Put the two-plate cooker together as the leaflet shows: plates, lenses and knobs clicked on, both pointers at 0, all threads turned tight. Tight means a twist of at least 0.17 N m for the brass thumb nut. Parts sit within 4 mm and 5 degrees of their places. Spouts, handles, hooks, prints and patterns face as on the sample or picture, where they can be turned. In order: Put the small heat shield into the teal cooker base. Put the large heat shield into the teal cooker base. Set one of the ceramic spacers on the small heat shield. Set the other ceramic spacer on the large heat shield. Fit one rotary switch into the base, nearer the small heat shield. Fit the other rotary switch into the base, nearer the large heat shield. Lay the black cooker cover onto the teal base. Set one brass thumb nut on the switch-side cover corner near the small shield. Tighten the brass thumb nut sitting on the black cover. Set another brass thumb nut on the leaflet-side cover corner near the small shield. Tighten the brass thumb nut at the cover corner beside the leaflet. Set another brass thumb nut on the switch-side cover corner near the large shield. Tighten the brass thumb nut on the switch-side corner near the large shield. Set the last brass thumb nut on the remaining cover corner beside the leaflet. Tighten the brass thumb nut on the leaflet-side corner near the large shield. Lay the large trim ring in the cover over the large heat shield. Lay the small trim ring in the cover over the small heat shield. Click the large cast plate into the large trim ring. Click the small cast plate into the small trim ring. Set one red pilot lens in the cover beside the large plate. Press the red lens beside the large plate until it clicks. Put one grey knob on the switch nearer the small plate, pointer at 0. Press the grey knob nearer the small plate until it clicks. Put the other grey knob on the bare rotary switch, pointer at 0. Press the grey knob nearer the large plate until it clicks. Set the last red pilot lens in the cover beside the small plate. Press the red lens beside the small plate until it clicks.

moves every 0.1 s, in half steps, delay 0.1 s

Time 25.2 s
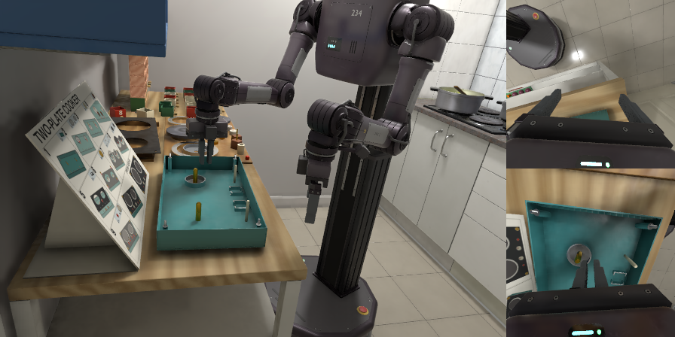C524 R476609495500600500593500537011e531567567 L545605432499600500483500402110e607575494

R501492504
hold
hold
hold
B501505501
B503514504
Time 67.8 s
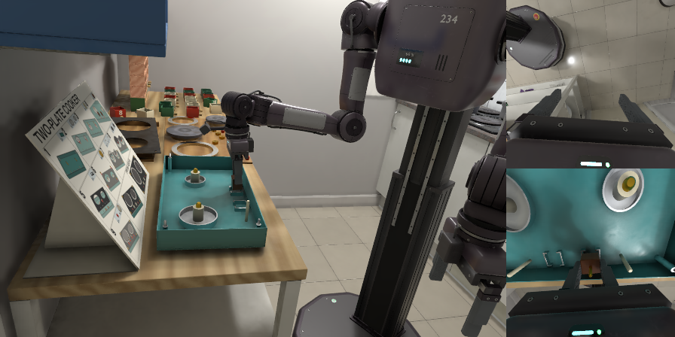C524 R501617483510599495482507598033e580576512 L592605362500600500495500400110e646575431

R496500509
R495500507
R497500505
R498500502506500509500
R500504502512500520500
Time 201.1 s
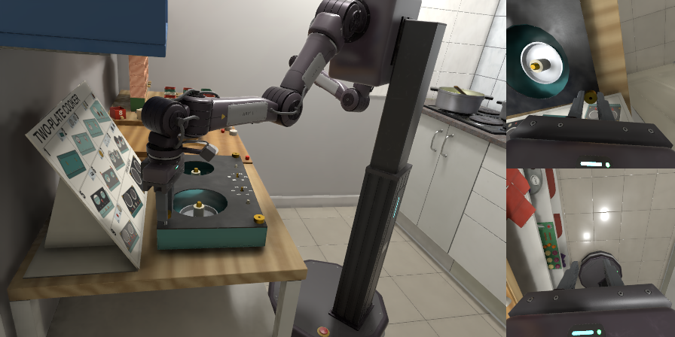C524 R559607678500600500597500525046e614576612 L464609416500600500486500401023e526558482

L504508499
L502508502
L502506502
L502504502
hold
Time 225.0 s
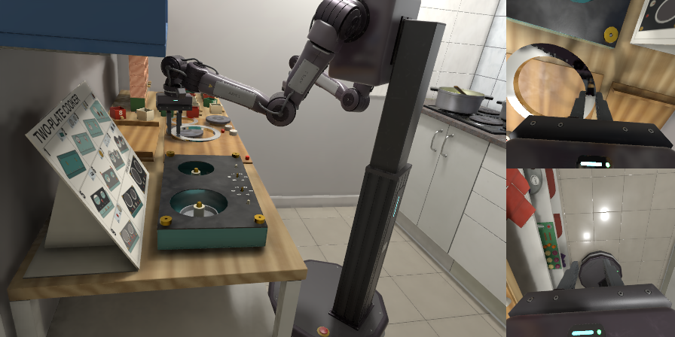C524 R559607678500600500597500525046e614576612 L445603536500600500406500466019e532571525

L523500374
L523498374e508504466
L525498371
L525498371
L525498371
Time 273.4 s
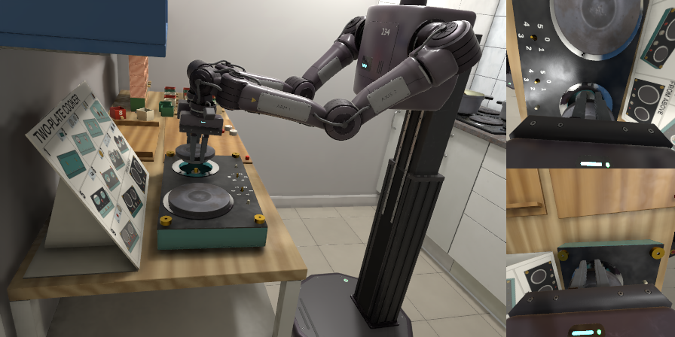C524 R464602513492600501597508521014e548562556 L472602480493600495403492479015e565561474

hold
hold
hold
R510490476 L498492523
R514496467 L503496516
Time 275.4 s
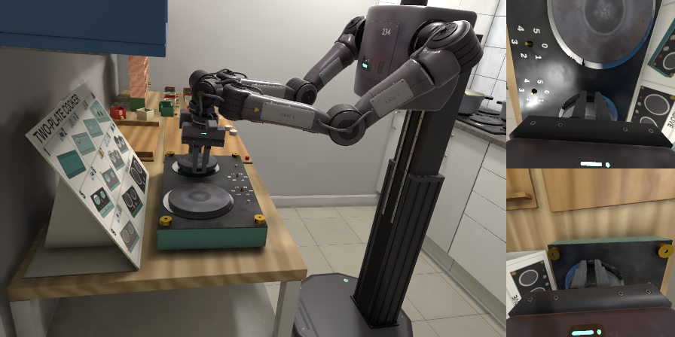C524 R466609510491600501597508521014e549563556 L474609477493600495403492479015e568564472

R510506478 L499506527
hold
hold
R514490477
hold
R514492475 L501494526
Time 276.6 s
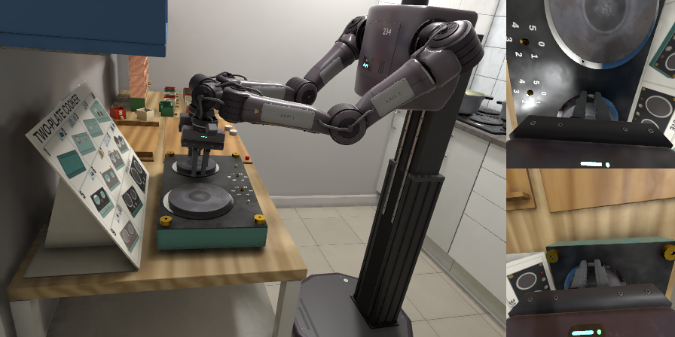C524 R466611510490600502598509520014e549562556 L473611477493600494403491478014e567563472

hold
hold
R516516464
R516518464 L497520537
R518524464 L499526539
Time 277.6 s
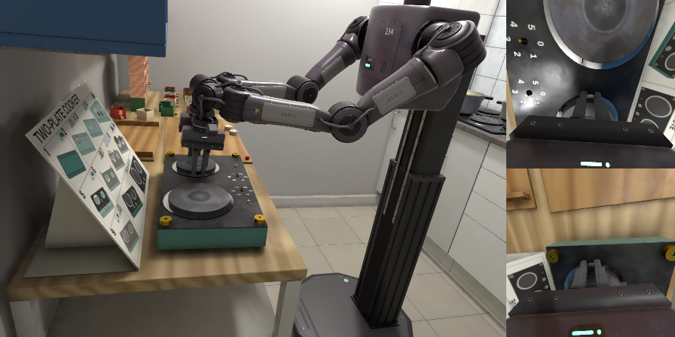C524 R466612510490599501597510520014e548561555 L473611477492599494403491478014e567562472

R508502500 L507502503
R506496509 L509496492
R507486513 L510484488
R504476511 L509474492
R503470507 L506470499
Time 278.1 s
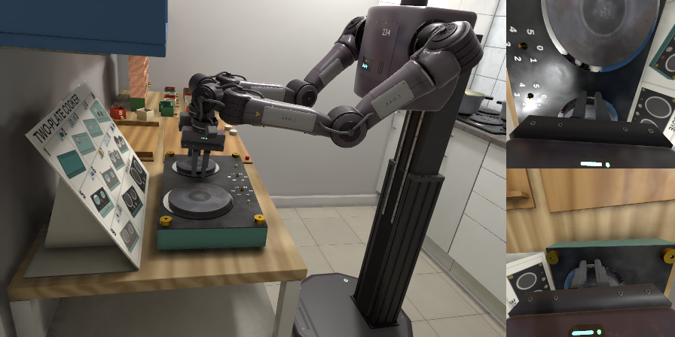C524 R466611511491600499597509521015e550564556 L474610475492600498403491479015e569565472

R503470504 L504470499
R500482502 L502482500
hold
R502498502
hold
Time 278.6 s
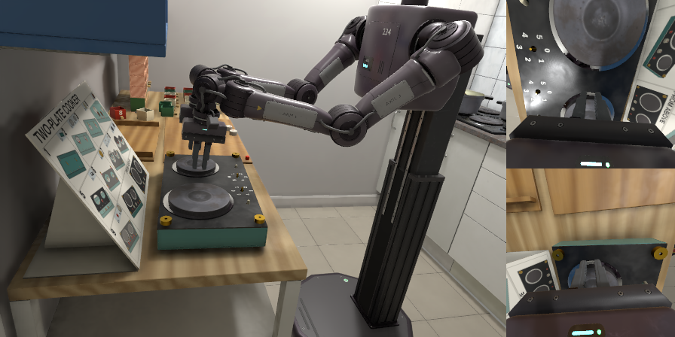C524 R466606512491600498597509521015e550564556 L474605475492600498403491479015e568564472

hold
hold
R504500501 L504498501
L506500501
hold
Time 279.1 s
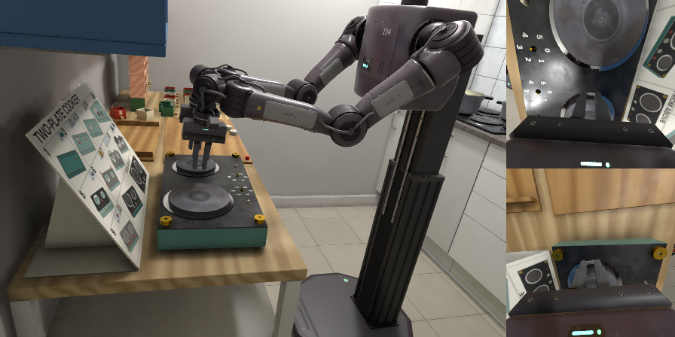C524 R466605512491600498597509521015e550564556 L474605475492600498403491479015e568564472

hold
L502498500
hold
R502500502
Re496486499 L504500501e495486497
R504500501e496476499 Le497476494
R504500501e498468500 Le499468494
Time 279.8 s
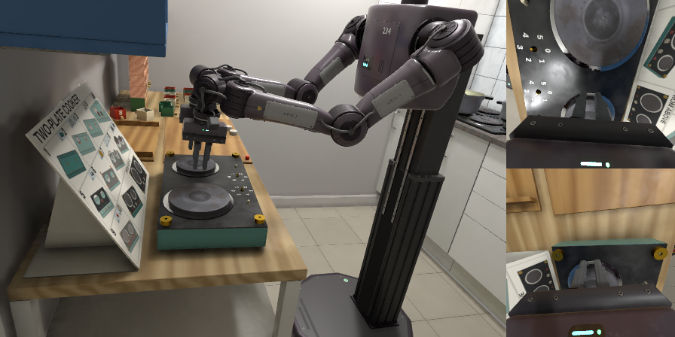C524 R466605512491600498597509521015e550563557 L475605475492600498403491479015e569564472

Re496464499 Le497466494
Re496464499 Le497464494
R502498502e496466499 L502498500e495468495
Re495474497 Le495474495
hold
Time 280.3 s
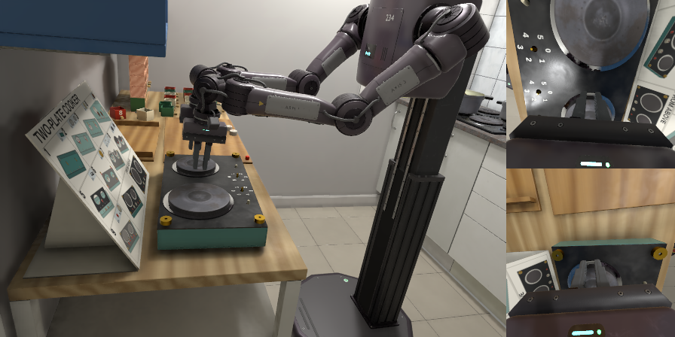C524 R466605512491600498597509521015e551556557 L475605475492600498403491479015e570557471

hold
hold
B501499504
B502498513
B503498526
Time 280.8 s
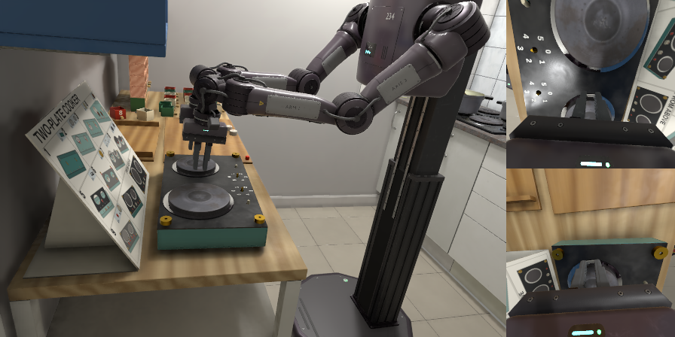C524 R466606511491600498597509522015e551555557 L475605474492600498403491478015e570556471

B504497538
B505496549
B506495558
B507494565
B508494571
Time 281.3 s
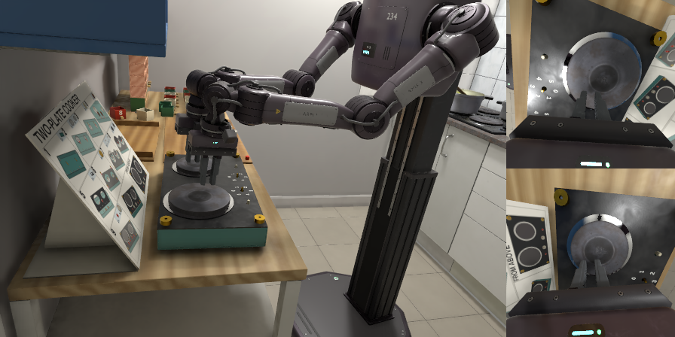C524 R469606484492600496592509539015e545555546 L484605449492600497408491461015e577556464

B509494574
B509494575
B508493574
B508494572
B508494568
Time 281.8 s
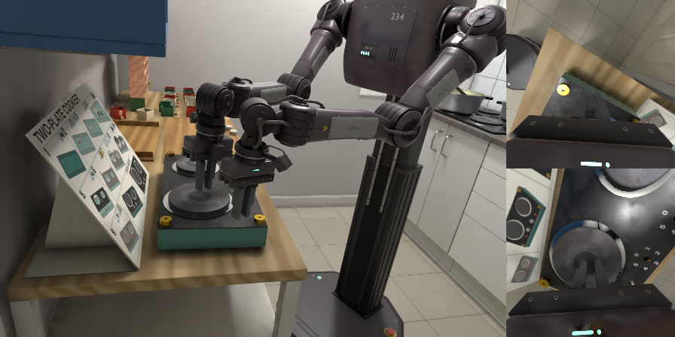C524 R483606442493600495577509563015e538555524 L507605414493600495423491437015e592556454

B507495560
B505496551
B504497541
B503497531
B502498519
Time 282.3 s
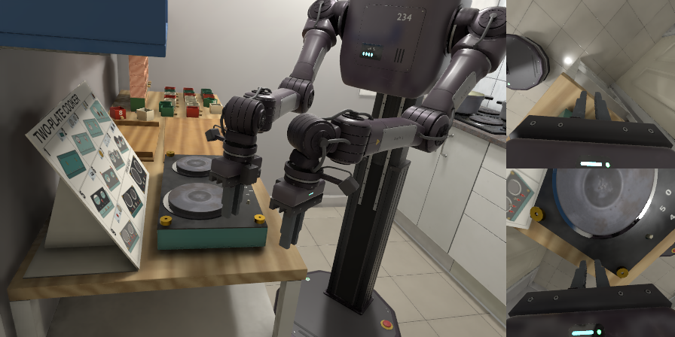C524 R500606417494600493563509577015e538555506 L530605393494600493437491423015e606556450

hold
hold
hold
hold
hold
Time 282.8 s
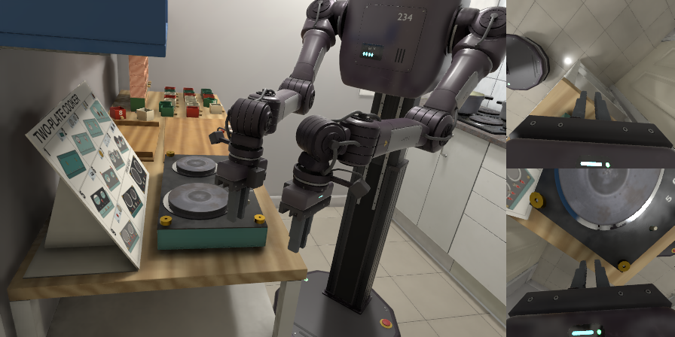C524 R502606414495600493561509579015e538555503 L532605392495600493439491421015e608556450

R501498506500500500517 L507498503
R499498529500502500500 L525498503500496500500
R496496556500506500500 L548498507502492500500
R492496587500508500500 L578498512504486497500
R488496610502510500500 L600498512504482497500
R488498622502512498500 L612498511504482497500
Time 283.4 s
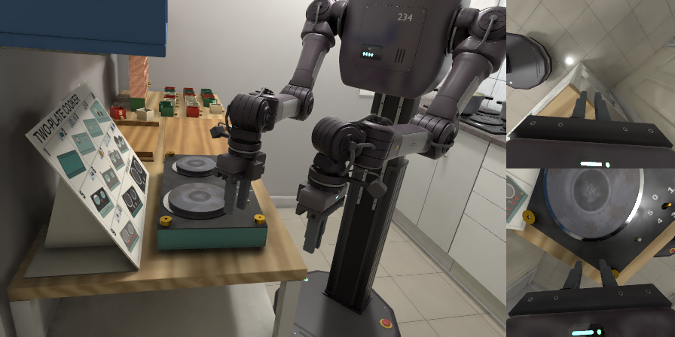C524 R501605425494600493564509576032e540563513 L542605393496600494444493418015e613562454

R487498627502512498500 L618498510504482497500
R487500627502512500500 L618500510504482497500
R485500625502512500500 L614500511504484497500
R483502625504512497500 L603500509504486497500
R477502624504512497500 L591500509504486497500
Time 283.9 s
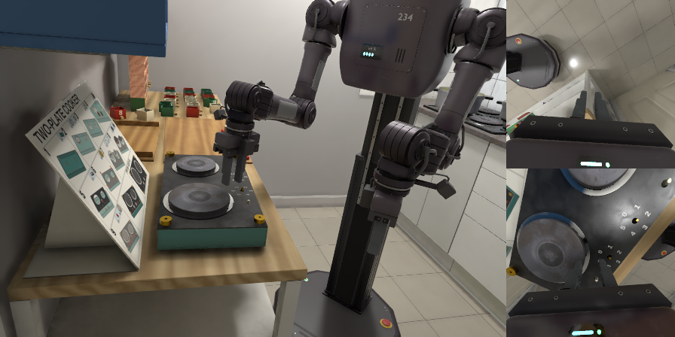C524 R497605459495600494572508569032e548575536 L573605395498600497458496409015e627573467

R463500619502512500500 L583500509504484497500
R448500614502514500500 L577500508504484497500
R435500608502514498500 L564500506502488500500
R427500601502512498500 L548500505502492500500
R430500603502512500500e483500507 L525500503
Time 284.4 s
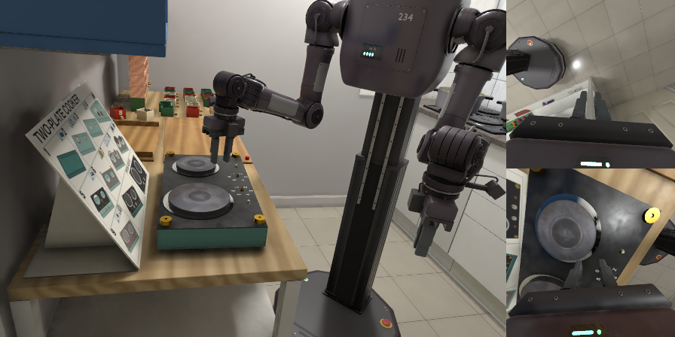C524 R486605491496600496580506559032e555578548 L596605397499600499471499404015e633576475

R435500608502512500500e482500512
R442500613502510500500
R450500615502510500500
R463498619502510500500 L502498502
R472498619502510500500
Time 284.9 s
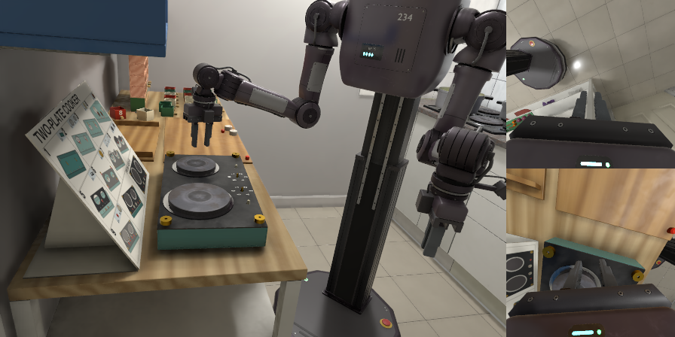C524 R468605521497600498586504551032e553578549 L599605397500600500472500404015e634576476

R478500622502510500500
R487500625502508500500
R495498625502508500500
R503498624500510500500
R513498622500510500500
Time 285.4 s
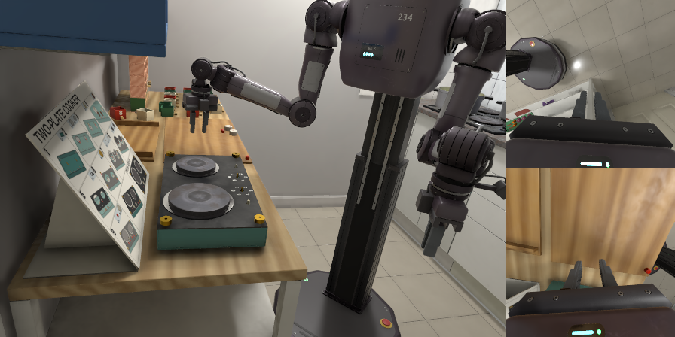C524 R463605555497600499590503543032e551577551 L599605397500600500472500404015e634576476

R523498622502510500500
R531498622504510497500
R539498621502510498500
R548498615502512500500
R552498612502512500500
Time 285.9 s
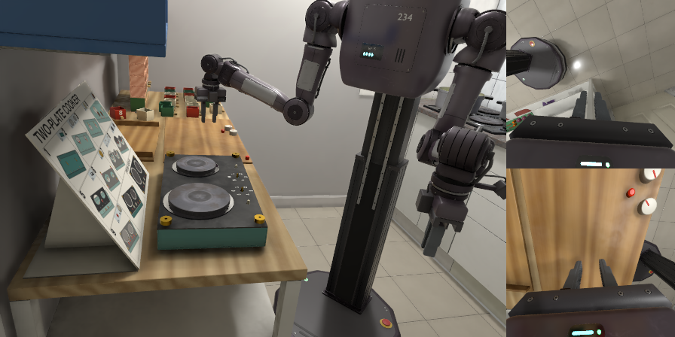C524 R470605589499600499594502534032e549577554 L599605397500600500472500404015e634576476

R544498616502512498500
R532502614502514498500
R517520599502512500500
R506542574502508500500
R501550538
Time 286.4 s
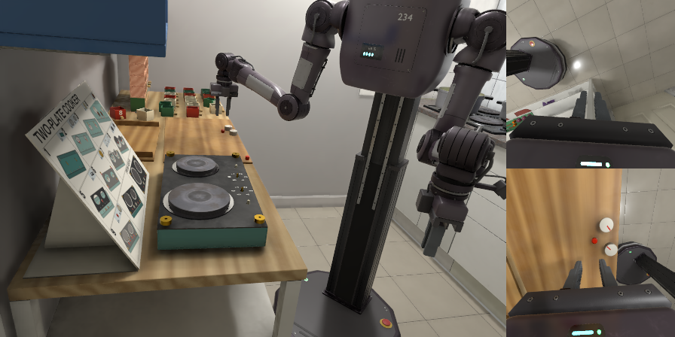C524 R479607619499600499597501523032e545576562 L599605397500600500472500404015e634576476

R502544512
R504526499
R504508497
hold
hold
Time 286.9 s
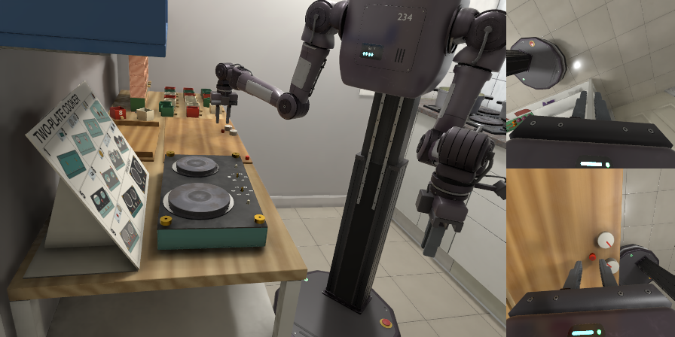C524 R480617624500600500598500521032e545576564 L599605397500600500472500404015e634576476

hold
hold
L504500499
R504496497 L504500497
hold
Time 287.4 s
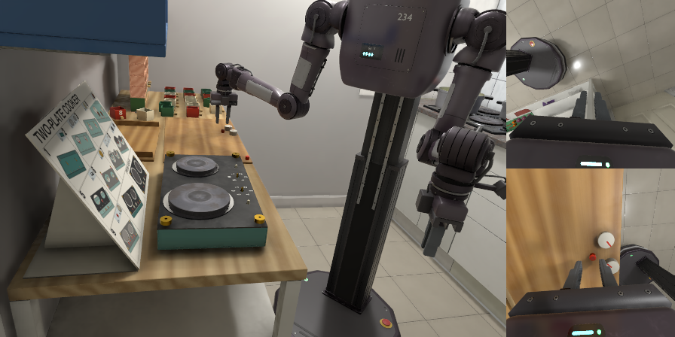C524 R479617624500600500598500521032e545576564 L599605397500600500472500404015e634576476

hold
hold
R507520503
R509540504
R509544502
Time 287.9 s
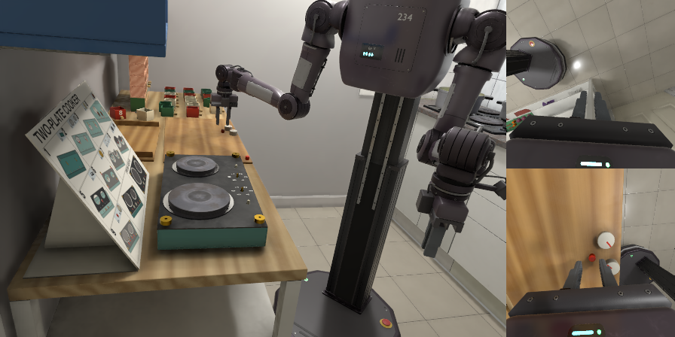C524 R480620624500600500598500521032e546576564 L599605397500600500472500404015e634576475

R504536501
R504520501
hold
R502498500
R502498500500500500468
hold
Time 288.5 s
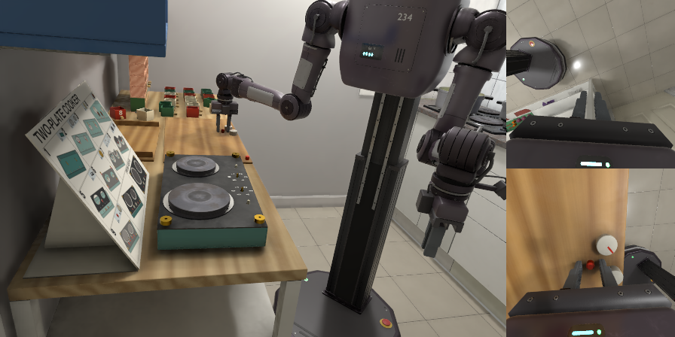C524 R481626624500600500598500521032e547576563 L599605397500600500472500404015e634576475

hold
hold
hold
hold
hold
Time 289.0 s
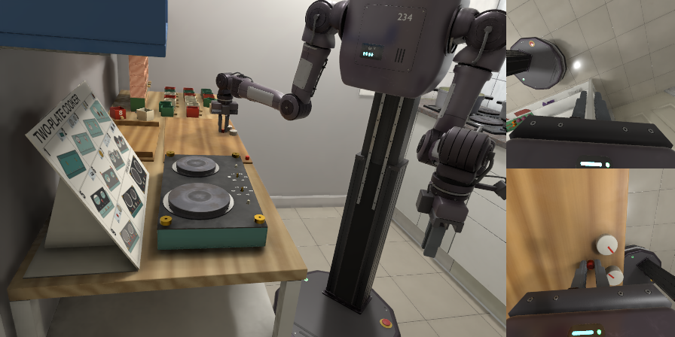C524 R481626624500600500598500521014e547576563 L599605397500600500472500404015e634576475

hold
R502474502
R502446500
R502424500
R502414491e493496507
R502426455500496500500
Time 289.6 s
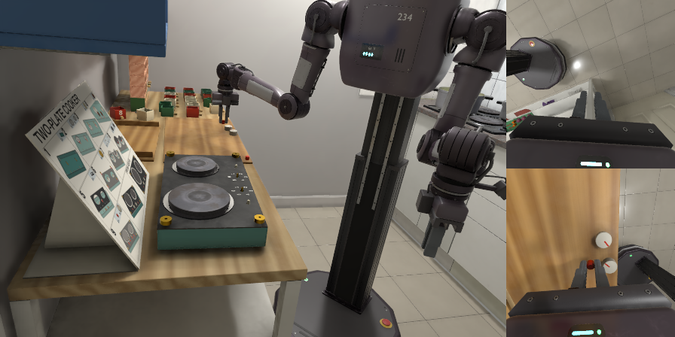C524 R481614624500600500598500521014e546576563 L599605397500600500472500404015e634576475

R496446415500490500500
R482472392498488498500
R466490384498488498500
R455500382500488500500
R454500385500490502500
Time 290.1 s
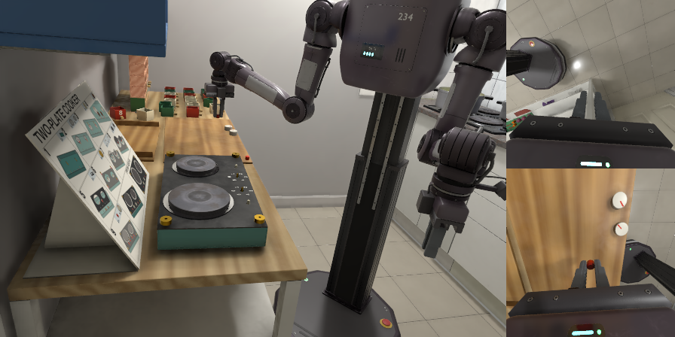C524 R475604599501600501595499530014e549577557 L599605397500600500472500404015e634576475

R460500383498490500500
R467498380498490500500
R477498378498492500500
R485498377498492500500
R495498377498492502500
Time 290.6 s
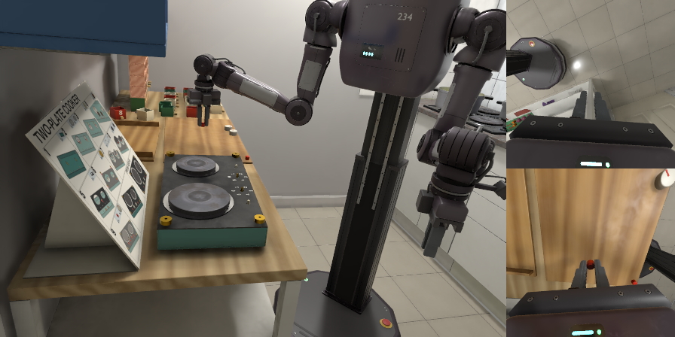C524 R465604566501600501592499538014e549577553 L599605397500600500472500404015e634576475

R503498375498492502500e503502493
R513498375498492500500
R522498378498492498500
R530498378498492500500
R539498381500494500500
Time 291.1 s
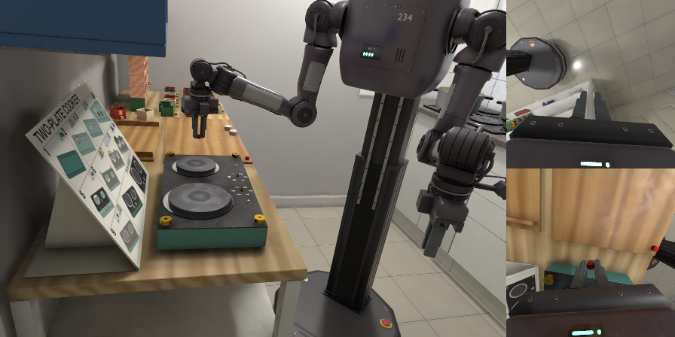C524 R467604531500600500589500546014e550577551 L599605397500600500472500404015e634576476

R548498385500494500500
R554498388498492500500
R563498392498490500500
R570498397498490500500
R577498402498490498500
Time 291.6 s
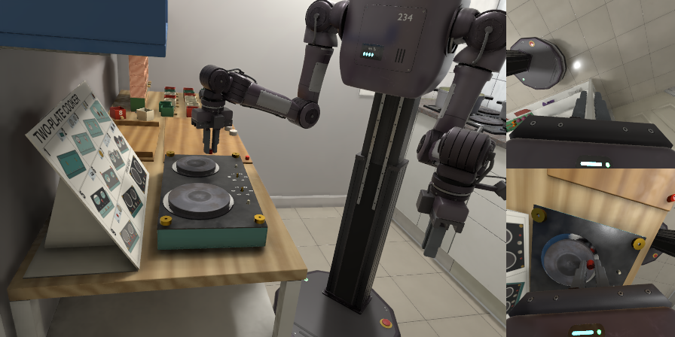C524 R481603499500600501585500552014e552577548 L599605397500600500472500404015e634576476

R582498407500490498500
R582498407500490500500
R578498406498488500500
R563498401498488498500
R546498398500490498500
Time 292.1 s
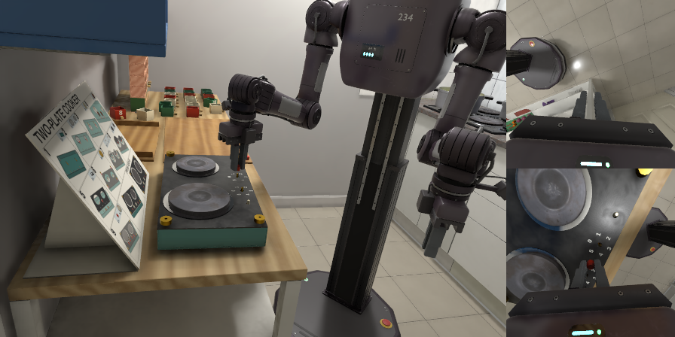C524 R502603472500600500579500561014e553577544 L599605397500600500472500404015e634576476

R531498405500492500500
R521498415498492500500
R514498432498492500500
R511498451498494500500
R508498476
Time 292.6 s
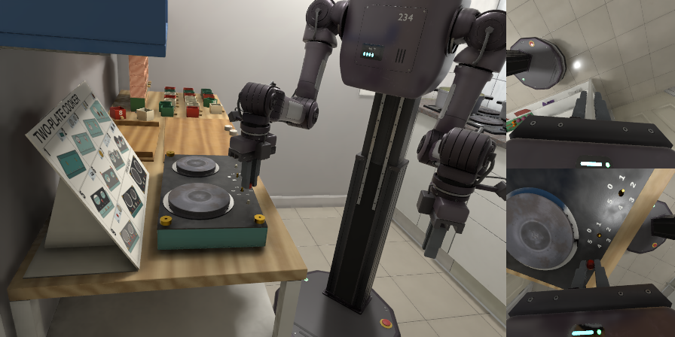C524 R509603449500600501574500567014e548573528 L599605397500600500472500404015e634576476

hold
R498498502
hold
R500502502
R500518502
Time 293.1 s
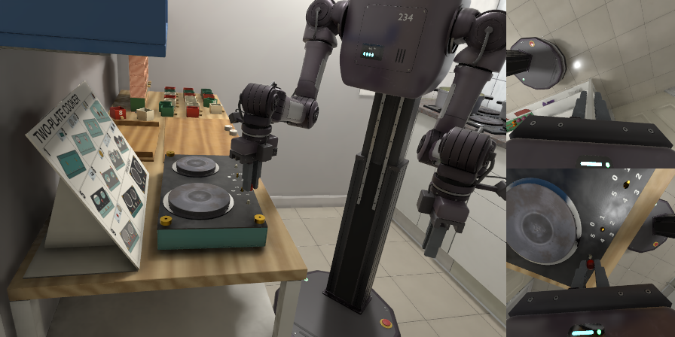C524 R509603446500600500574500567014e547572526 L599605397500600500472500404015e634576476

R498534502500500498500
R498532502
R500520502500500500500
R500514502
R501512504
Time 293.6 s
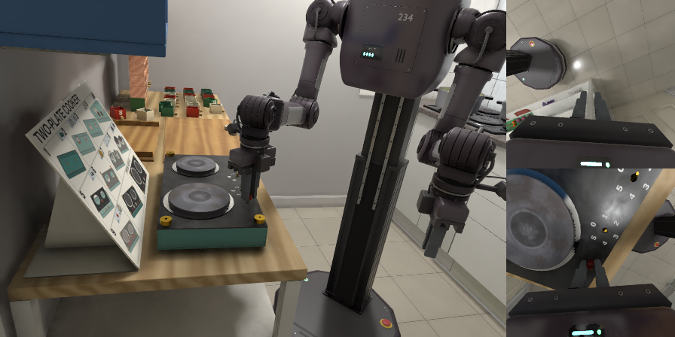C524 R509610446500600500574500567014e548572527 L599605397500600500472500404015e634576476

R501512504
R498512502
R498506502
hold
hold
R500500502
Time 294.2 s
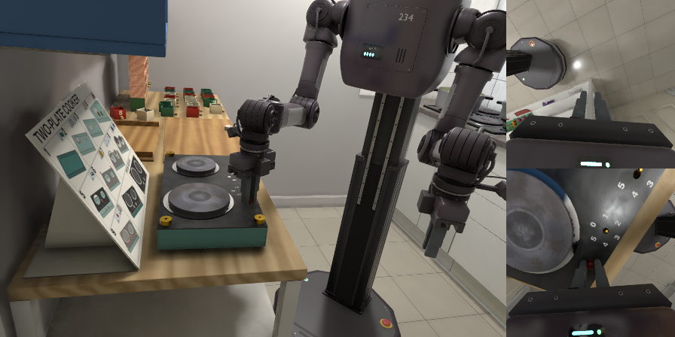C524 R509612446500600500574500567014e548572527 L599605397500600500472500404015e634576476

hold
L500498502
hold
R500498502
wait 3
R500500502500500500512
hold
R498502502
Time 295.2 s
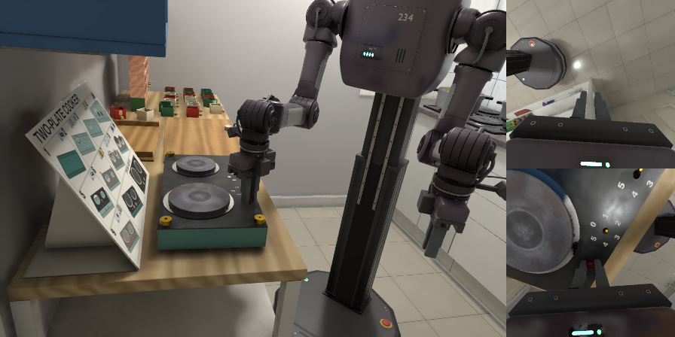C524 R509612446500600500574499567014e548572527 L599605397500600500472500404015e634576476

hold
hold
hold
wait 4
R501500504
hold
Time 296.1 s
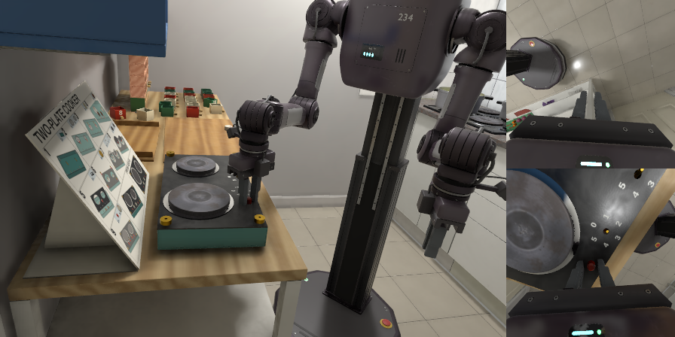C524 R509612446500600500574499567026e548572527 L599605397500600500472500404015e634576476

hold
R498496502
R500486502
R500474502
R500472502
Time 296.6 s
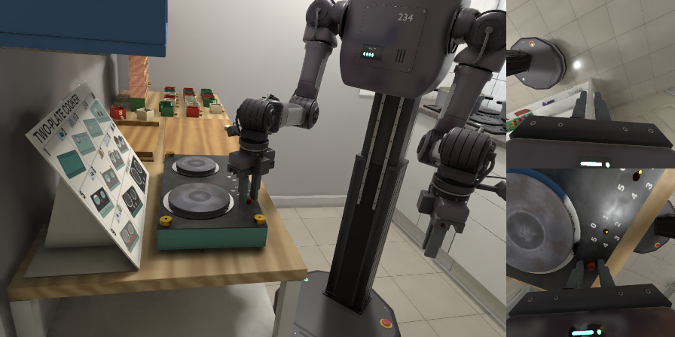C524 R509611447500600500574499567026e548572527 L599605397500600500472500404015e634576476

R501478504500500500474
R502492502
R504506501
R502512502
R500510502
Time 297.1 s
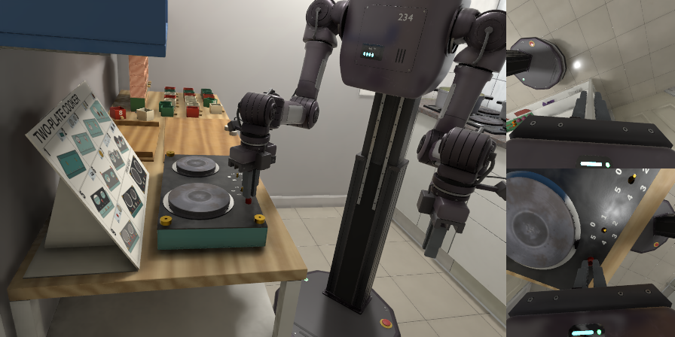C524 R509608446500600500574499567001e547572527 L599605397500600500472500404015e634576476

hold
hold
R500508502
R500516502
R501524504
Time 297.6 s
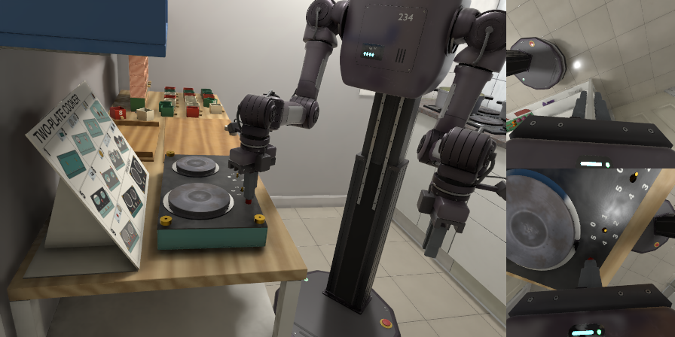C524 R509609446500600500574500567000e547572527 L599605397500600500472500404015e634576476

R501530504
R501538504
R501544504
R501544504
hold
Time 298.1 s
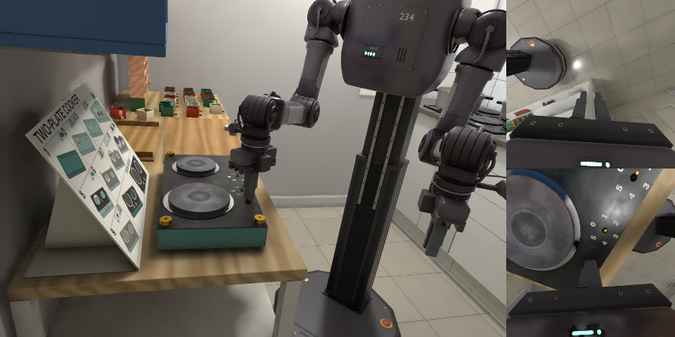C524 R509610446499600499574501567000e547572526 L599605397500600500472500404015e634576475

hold
R501524504
R501506504
R500490502
R500478502
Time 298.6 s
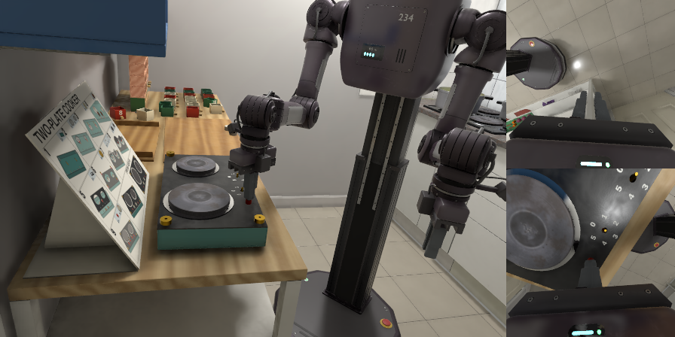C524 R509609446501600501574499567000e547572526 L599605397500600500472500404015e634576475

R503478506
R503488506
hold
hold
hold
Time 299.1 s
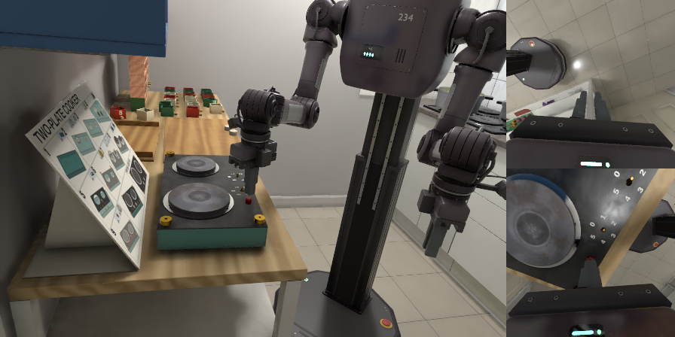C524 R509606447500600500574499567000e547572526 L599605397500600500472500404015e634576476

hold
R499494527500502500540
R496488556500504500540
R488492588500508500540
R480498608498510500540
